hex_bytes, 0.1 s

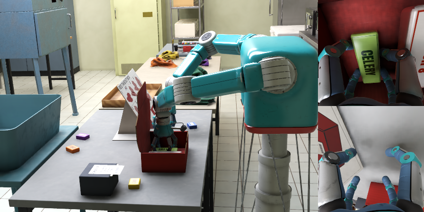R -12 669 1941, -31 93 -20, 49 -2 -87, 74, tips 0 -44 123, 44 0 123, 0 44 123, -44 0 123. L -8 698 1721, 0 100 1, 53 1 -85, 52, tips 0 28 122, 47 0 123, 0 -37 123, -35 0 123. Base. Camera 714, -1 28 96, 100 4 0

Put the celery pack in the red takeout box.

80080080080080080067A80080080080080080080080080080080080080080080080080080083980083180081F8008008007DD7FF7DF8007FF800800800
